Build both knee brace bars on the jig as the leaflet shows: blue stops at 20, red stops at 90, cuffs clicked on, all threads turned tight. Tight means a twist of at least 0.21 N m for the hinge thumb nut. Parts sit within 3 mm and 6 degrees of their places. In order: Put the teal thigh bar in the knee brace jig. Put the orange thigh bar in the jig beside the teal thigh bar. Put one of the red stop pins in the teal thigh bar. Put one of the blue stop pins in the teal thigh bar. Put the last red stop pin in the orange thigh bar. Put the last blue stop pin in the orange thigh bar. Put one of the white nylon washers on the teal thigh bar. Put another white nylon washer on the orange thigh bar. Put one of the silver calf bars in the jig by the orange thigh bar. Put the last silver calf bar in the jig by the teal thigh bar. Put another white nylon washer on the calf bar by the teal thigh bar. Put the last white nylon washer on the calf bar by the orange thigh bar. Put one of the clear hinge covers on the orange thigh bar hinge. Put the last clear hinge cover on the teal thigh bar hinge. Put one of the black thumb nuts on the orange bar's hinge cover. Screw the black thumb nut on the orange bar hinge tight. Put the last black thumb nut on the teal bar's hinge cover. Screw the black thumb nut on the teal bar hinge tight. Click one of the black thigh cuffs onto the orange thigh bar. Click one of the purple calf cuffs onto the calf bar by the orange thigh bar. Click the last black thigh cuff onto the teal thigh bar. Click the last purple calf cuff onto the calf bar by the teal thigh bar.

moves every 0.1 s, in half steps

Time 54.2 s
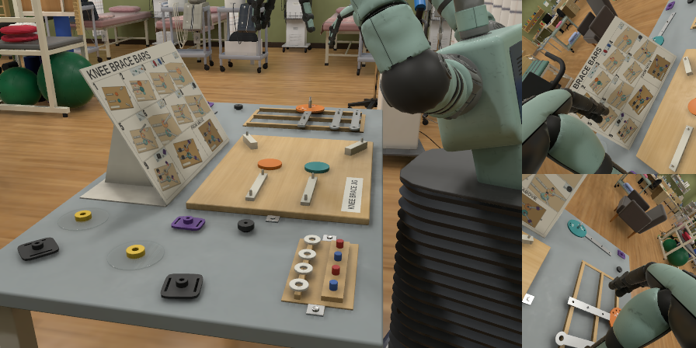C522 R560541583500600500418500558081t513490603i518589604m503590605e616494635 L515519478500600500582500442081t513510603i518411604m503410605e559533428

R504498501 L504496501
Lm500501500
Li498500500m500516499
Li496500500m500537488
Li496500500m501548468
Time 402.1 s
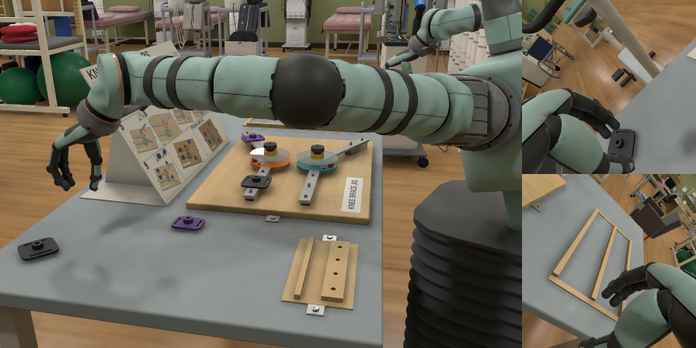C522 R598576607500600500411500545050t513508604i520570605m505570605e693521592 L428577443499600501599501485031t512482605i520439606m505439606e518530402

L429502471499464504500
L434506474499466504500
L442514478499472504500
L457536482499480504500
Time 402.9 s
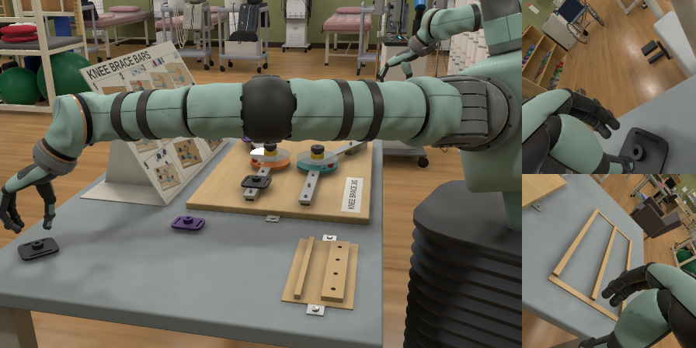C522 R598576607500600500411500545050t513508604i520570605m505570605e693521592 L411593436498600500599502513031t512482605i520439606m505439606e507541419

hold
hold
L504496501
hold
L504506501
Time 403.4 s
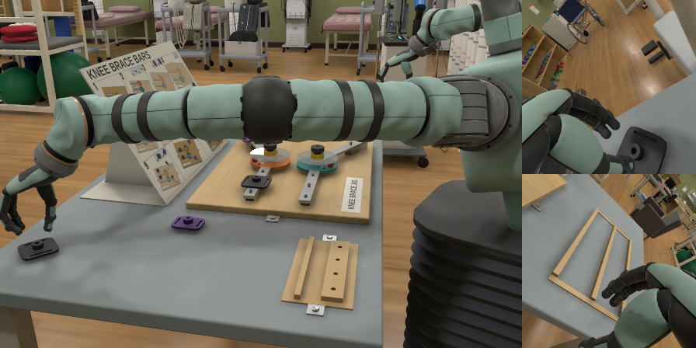C522 R598576607500600500411500545050t513508604i520570605m505570605e693521592 L411593436497600500599503513031t512482605i520439606m505439606e507541419

L504522501499498502500
L504530499
L504530499
L504520499
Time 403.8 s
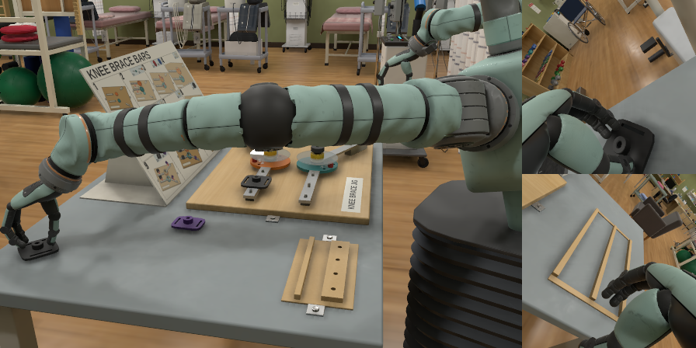C522 R598576607500600500411500545050t513508604i520570605m505570605e693521592 L411600436497600500599503514031t512482605i520439606m505439606e507543419

L504506499
hold
Lt500496500i500504500m500504500
Lt500494500i500506500m500506500
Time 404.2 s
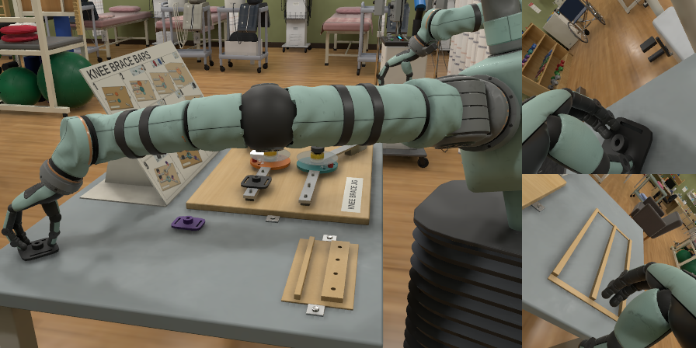C522 R598576607500600500411500545050t513508604i520570605m505570605e693521592 L412600436497600500599503514029t513481605i520440606m505439606e507544419

Lt500494500
Lt500494500i500506500m500506500
Lt500495500m500506500
Lt500493499i500501499m500501499
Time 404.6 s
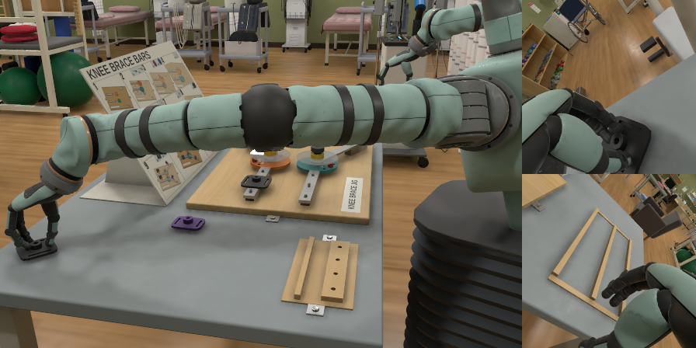C522 R598576607500600500411500545050t513508604i520570605m505570605e693521592 L412600436497600500599503514019t513477605i521445606m505446606e507544419

Lt500492499i499500499
Lt500492499
hold
Lt500494499
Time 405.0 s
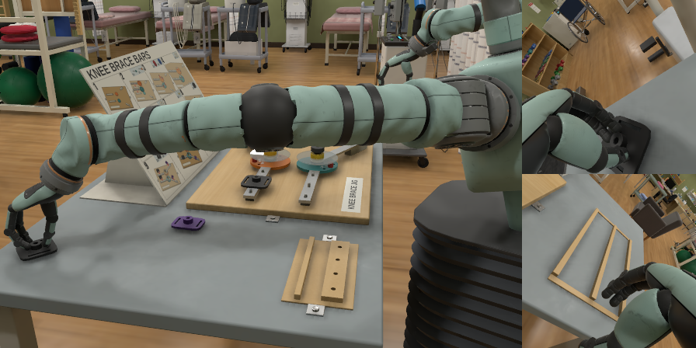C522 R598576607500600500411500545050t513508604i520570605m505570605e693521592 L412600436497600500599503514015t512471605i520444605m505444605e507544419

Lt500494499i500501500
Lt500494500
Lt500498499
Lt501496498i499503499m500503499
Lt501493497i499505499m500505499
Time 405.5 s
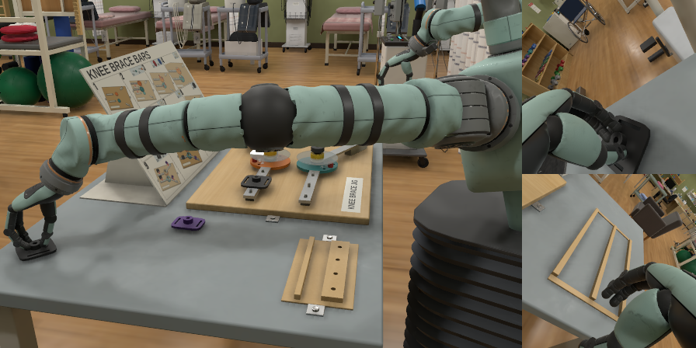C522 R598576607500600500411500545050t513508604i520570605m505570605e693521592 L412600436497600500599503514013t512469605i520443606m505444605e507544419

hold
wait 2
L502496499
L502474499
L504444501500502500500
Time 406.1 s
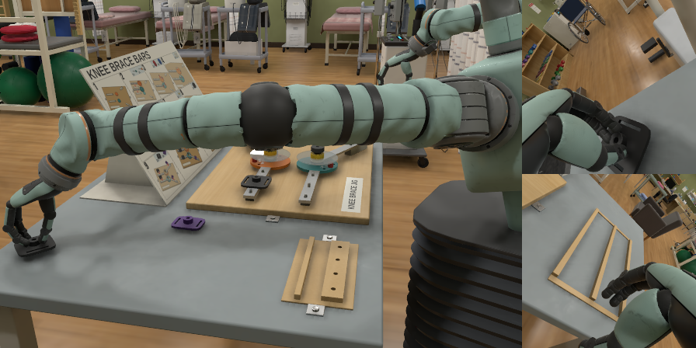C522 R598576607500600500411500545050t513508604i520570605m505570605e693521592 L412597436497600500599503514012t513469604i520444605m505445605e507543419

L515418504500508500500
L527408509500512500500
L540426515500520500500
L551452520500528500500
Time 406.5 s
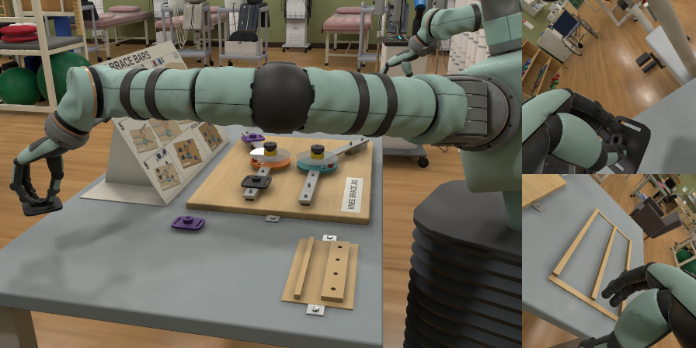C522 R598576607500600500411500545050t513508604i520570605m505570605e693521592 L418580439496600500600504501012t513469604i520444605m505446605e511535412

L560476522501534498500
L566490526501538498500
L567496526499540498500
L569498529499540498500
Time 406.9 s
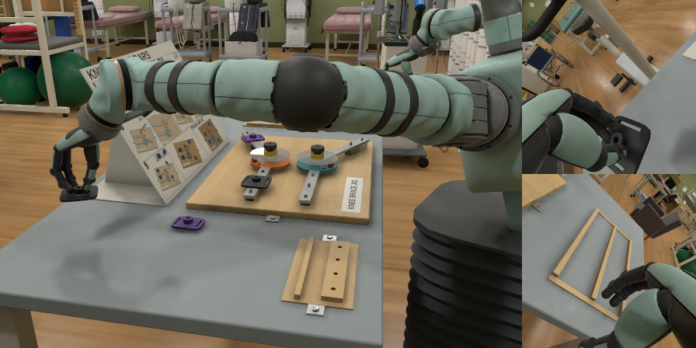C522 R598576607500600500411500545050t513508604i520570605m505570605e693521592 L432579445496600499596504473012t513469604i520444605m505446605e519531401

L569498529501540498500
L567498526501538498500
L567498526501538498500
L567498526501540498500
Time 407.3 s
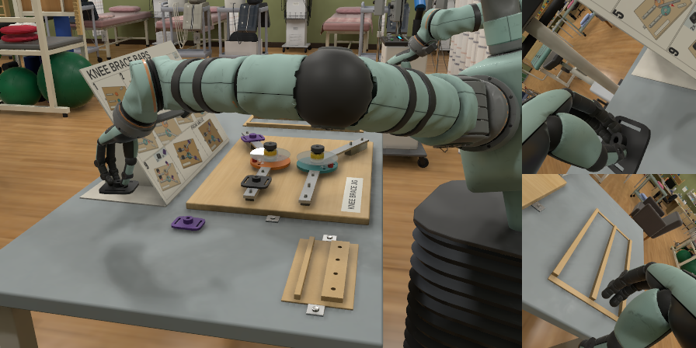C522 R598576607500600500411500545050t513508604i520570605m505570605e693521592 L446579451496600500584504446012t513469604i520444605m505446605e525528394

L567498526501540496500
L567498526501540496500
L567498526501540498500
L567498526499538498500
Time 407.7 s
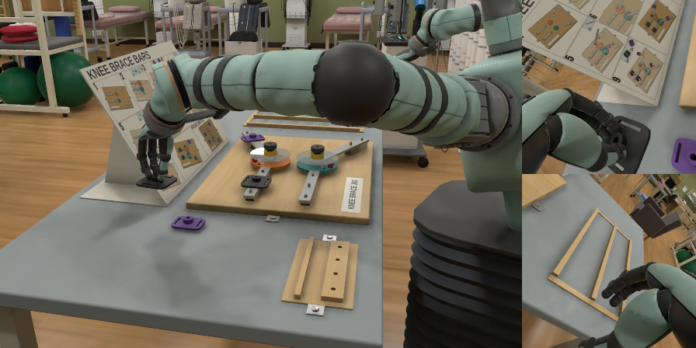C522 R598576607500600500411500545050t513508604i520570605m505570605e693521592 L461579457497600501564502424012t513469604i520444605m505446605e530526390

L567498528499538498500
L569498529501540498500
L567498526501540498500
L567498526501540498500
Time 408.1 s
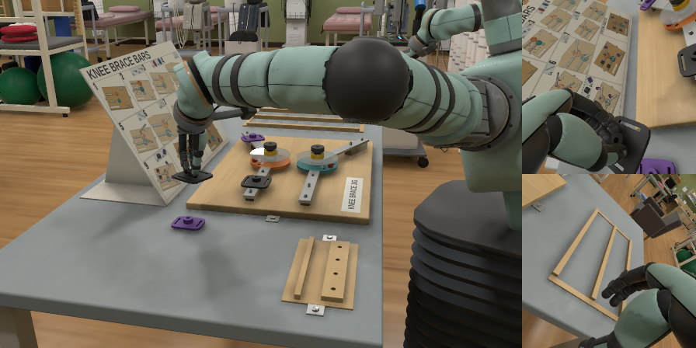C522 R598576607500600500411500545050t513508604i520570605m505570605e693521592 L476579463497600501539502408012t513469604i520444605m505446605e533525388

L567498528501538498500
L567498526499538498500
L567498526499540498500
L567498528501540498500
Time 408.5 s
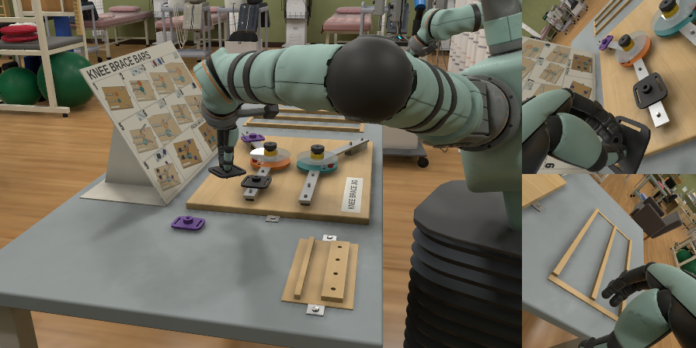C522 R598576607500600500411500545050t513508604i520570605m505570605e693521592 L490579469498600500510501401012t513469604i520444605m505446605e534525387

L567498528501538498500
L567496526501540498500
L567496526501540498500
L567498526499538498500
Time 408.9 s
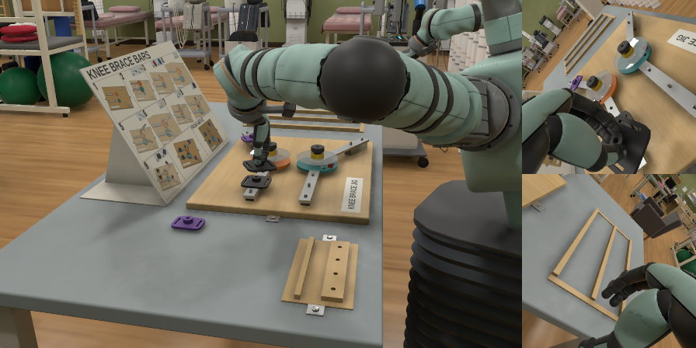C522 R598576607500600500411500545050t513508604i520570605m505570605e693521592 L505579475498600500481500402012t513469604i520444605m505446605e533525388

L567498526499538498500
L567498528501540498500
L567498528501540498500
L566498526500538500500
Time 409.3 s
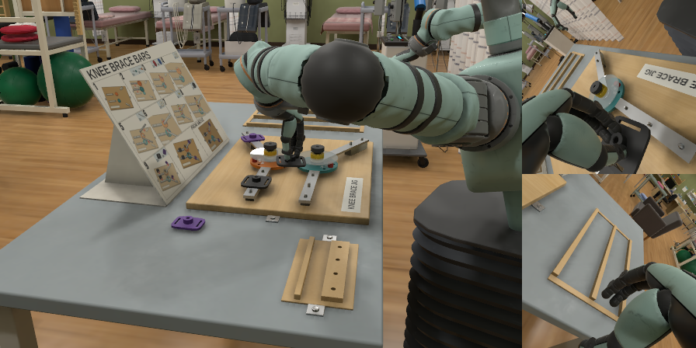C522 R598576607500600500411500545050t513508604i520570605m505570605e693521592 L519579482499600500453500412012t513469604i520444605m505446605e528526392

L558498522501532498500t500494498m500504498e474502528
L547500517499526498500
L530510512500518500500
L517522507500510500500
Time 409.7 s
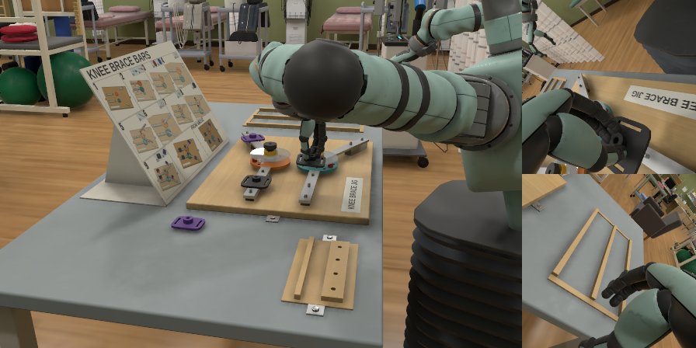C522 R598576607500600500411500545050t513508604i520570605m505570605e693521592 L528581485499600500438499422012t512470604i520445605m505446605e523527397

L508514500t500496499i500503499m500501499
L502502499
hold
hold
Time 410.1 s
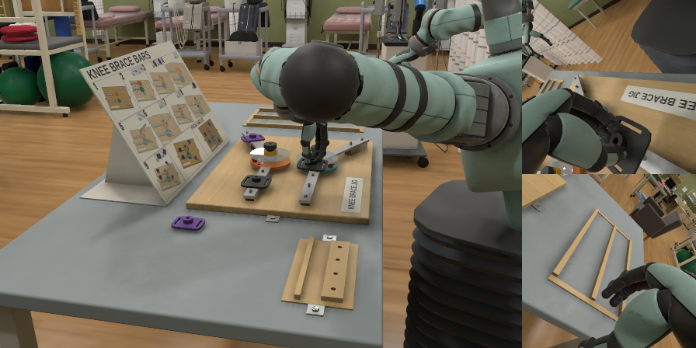C522 R598576607500600500411500545050t513508604i520570605m505570605e693521592 L529583485499600500437499422012t512470604i520445605m505445604e522527398

L499516496499498496500
L496536493498494491500
L495534495500494494500t501494498
L497524495499496498500
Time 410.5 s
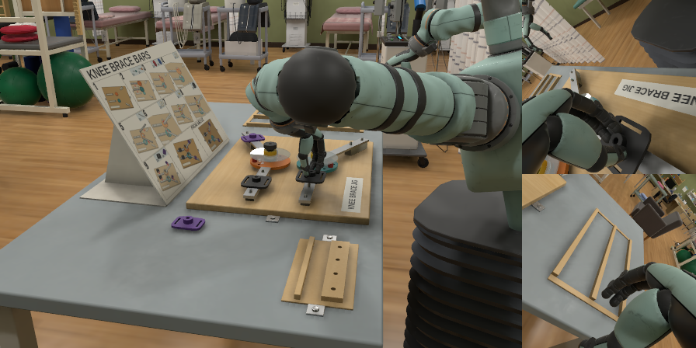C522 R598576607500600500411500545050t513508604i520570605m505570605e693521592 L528590485504600499440501420012t512470604i520445605m505445604e521529398

L501518496m500503499
L502516499
L502516501
L501518498t501494498
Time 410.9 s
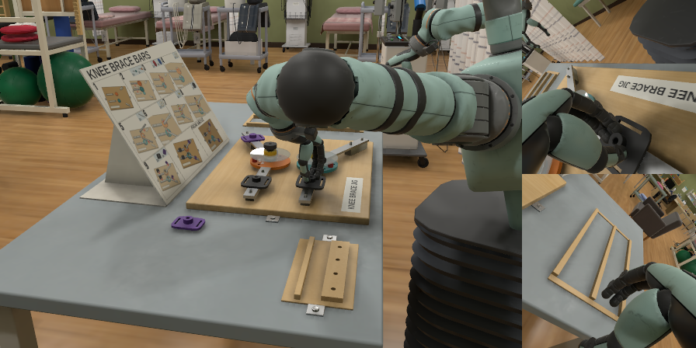C522 R598575607500600500411500545050t513508604i520570605m505570605e693521592 L528592484504600499440501420012t512470604i520446605m505446604e521529399

L501526498501500498500t501491498
L501532498
L499534498
L496500499500500500500
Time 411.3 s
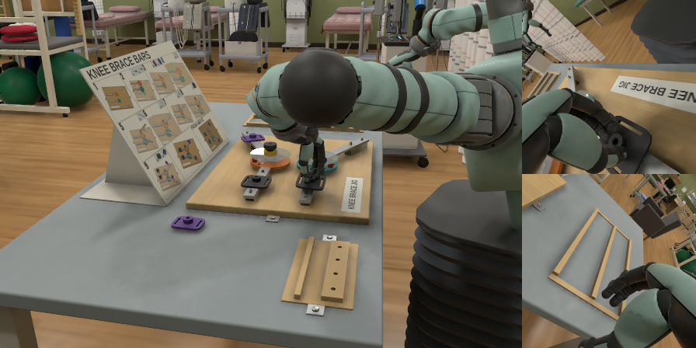C522 R599576607500600500411500545050t513508604i520570605m505570605e692521593 L528592484504600499440502420012t512470604i520446605m505446603e520530399

hold
Lt501492498
R505494497
hold
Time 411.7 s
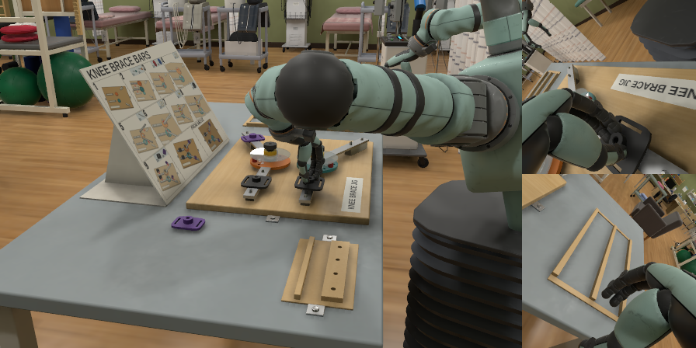C522 R598576607500600500410500545050t513508604i520570605m505570605e693521592 L527592484504600500441502420011t512469605i520445605m505446604e521530398

hold
L502496501
L502492501
L502490501
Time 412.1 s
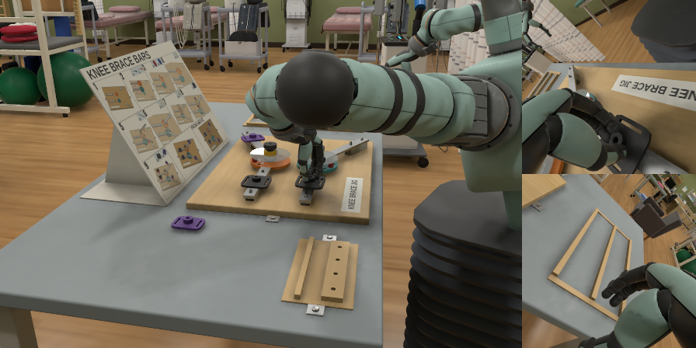C522 R598576607500600500411500545050t513508604i520570605m505570605e693521592 L528592485504600500440502420011t512469605i520445605m505445604e521530398

hold
L501496498500498500500
L501496498500496500500
L502500499
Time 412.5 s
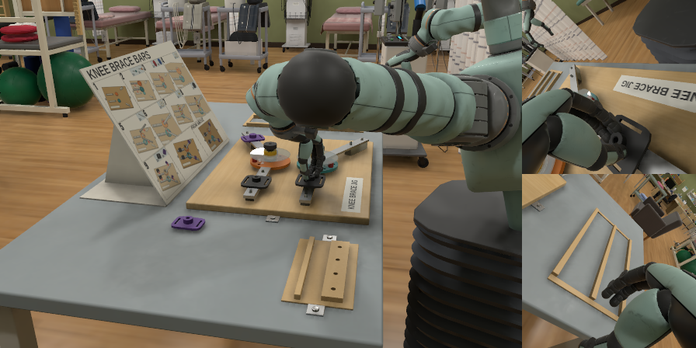C522 R598576607500600500411500545050t513508604i520570605m505570605e693521592 L528591485504600500442502419011t512469605i520445605m505445604e521529398

L502502499
L501504498500496500500
L501504498500492500500
L502504499500498500500t502493497
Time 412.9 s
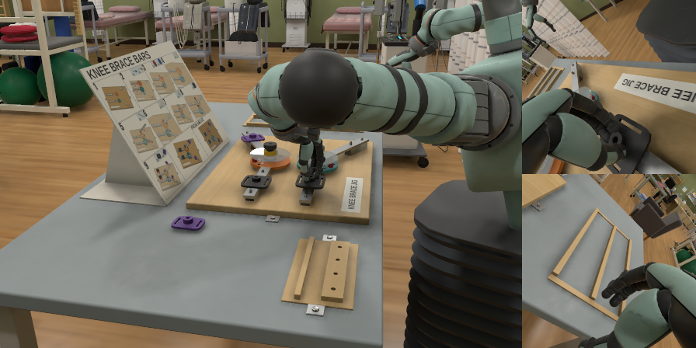C522 R598576607500600500411500545050t513508604i520570605m505570605e693521592 L528592485504600500444502417011t512469604i520445605m505445604e522529397

L501506498500506500500
L500510500500508500500
L501518498
L501524498
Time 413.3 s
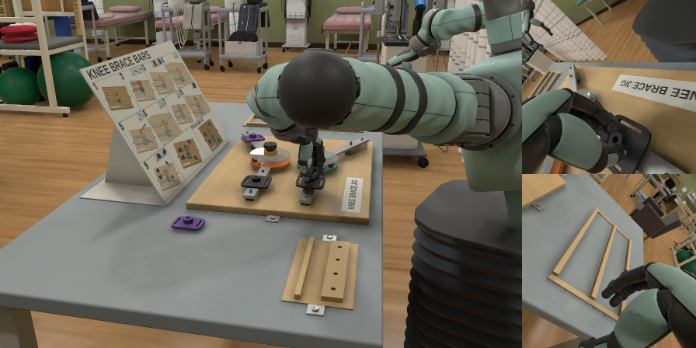C522 R599576607500600500411500545050t513508604i520570605m505570605e692521592 L528592485503600500441502419012t513470604i520445605m505446604e521530398

L501530498
R496498499 L499532498
hold
R496498499 L496500499500500500500
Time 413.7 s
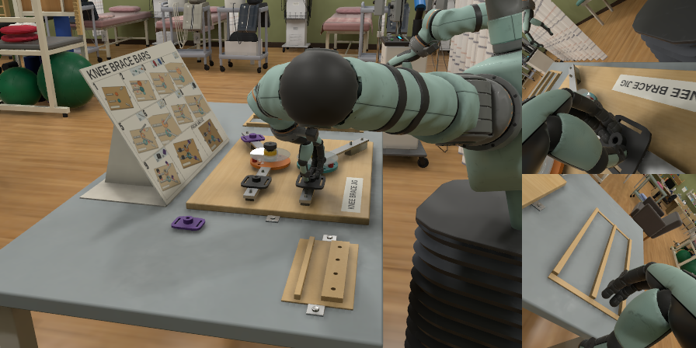C522 R599576607500600500411500545050t513508604i520570605m505570605e692521593 L528592485503600500441502419012t513470604i520445605m505446604e520530399

R496498499
hold
hold
hold
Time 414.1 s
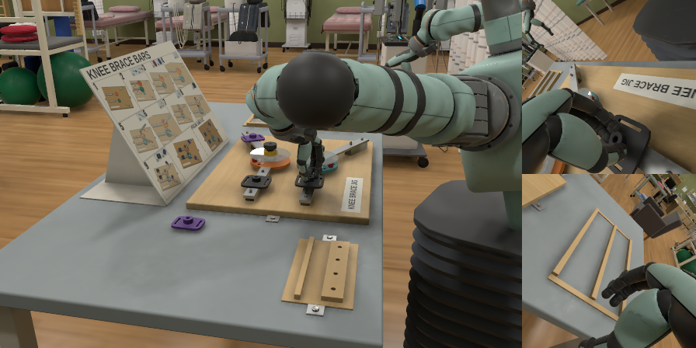C522 R598576607500600500411500545050t513508604i520570605m505570605e692521592 L527592485503600500442502419011t514469604i520444605m505446604e521530398

L502498499
L501482498499504502500
L502464499499506504500
L502456499498506506500
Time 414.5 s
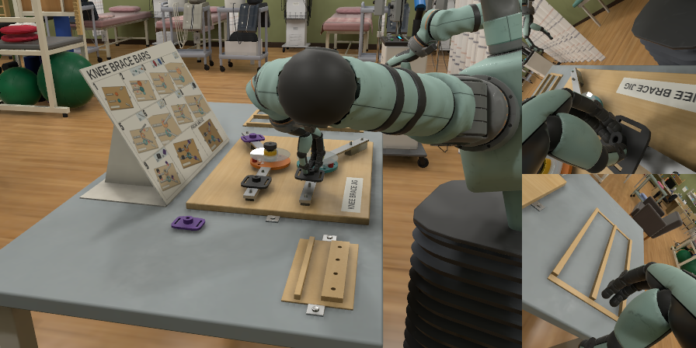C522 R598576607500600500411500545050t513508604i520570605m505570605e693521592 L527587485501600500439500421011t514469604i520444605m505445604e521529398

L502462499499506504500
L502478501499504502500
L500492500
hold
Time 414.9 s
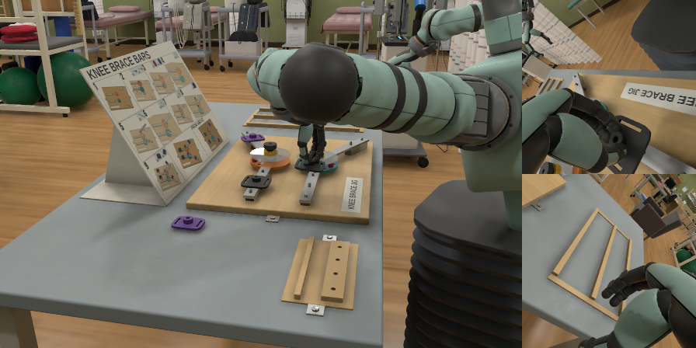C522 R598576607500600500411500545050t513508604i520570605m505570605e693521592 L527583485500600499437499422011t514469604i520444605m505445604e522528398

hold
hold
hold
L501518496502498494500
L502536494501496490500
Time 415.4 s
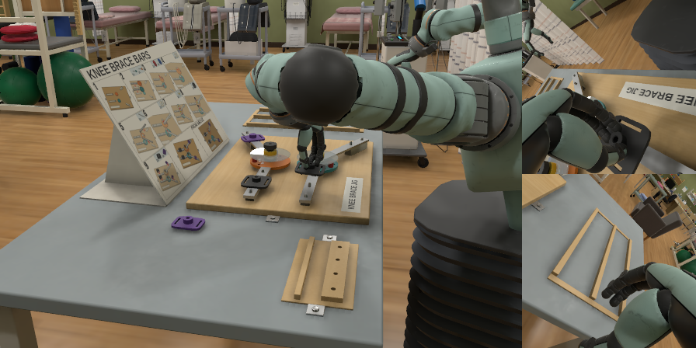C522 R598576607500600500411500545050t513508604i520570605m505570605e693521592 L527586485503600500438501421011t514469604i520444605m505445604e522528398

L502532494498496491500
L501522496
L501518498
L502516499
